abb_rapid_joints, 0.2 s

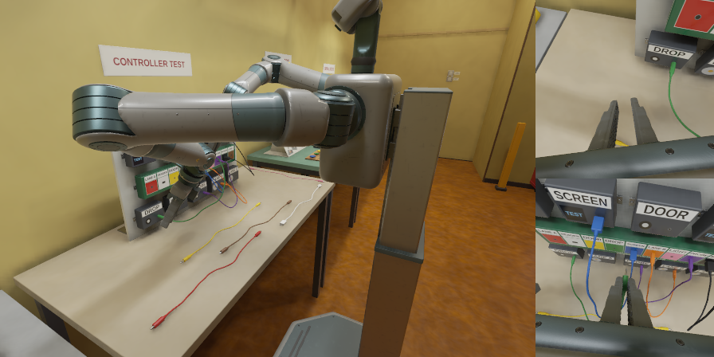R joints 107 11 -104 115 -109 81 -73, 587 41 278, 50 0 -87, 0 -100 0, 9. L joints 97 50 -124 131 -136 77 -63, 557 307 119, 46 20 -87, 41 -91 1, 23. Torso joints 780. Base. Camera -108 846 564, 45 -82 -35, -88 -48 1
T_ROB_R: MoveAbsJ [107.0,10.5,-103.9,114.6,-108.7,80.8,-72.8], vmax, fine, tool0;
T_ROB_R: g_MoveTo 9.5;
T_ROB_L: MoveAbsJ [97.3,49.8,-124.5,130.7,-135.9,76.7,-62.7], vmax, fine, tool0;
T_ROB_L: g_MoveTo 23.5;
Set_torso [779.9];
Set_base [0.0,0.0,0.0];

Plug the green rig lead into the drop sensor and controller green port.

T_ROB_R: MoveAbsJ [105.3,9.1,-104.8,111.5,-110.3,79.6,-73.8], vmax, fine, tool0;
T_ROB_R: g_MoveTo 0.0;
T_ROB_L: MoveAbsJ [94.5,55.1,-125.0,134.5,-136.2,85.1,-49.4], vmax, fine, tool0;
